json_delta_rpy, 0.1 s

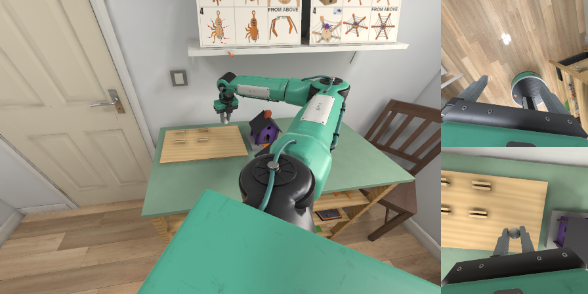R 391 -757 158, 11 -17 -98, -66 -75 6, 22. L 598 343 321, 0 0 -100, 0 -100 0, 110. Base. Head -64 41. Camera 90 -77 620, 33 -68 -66, -90 -44 0

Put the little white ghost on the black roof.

{"right": {"position": {"x": -13.1, "y": -5.7, "z": 5.6}, "rotation": {"roll": -1.2, "pitch": 0.1, "yaw": -3.7}, "grip": 0.09}}
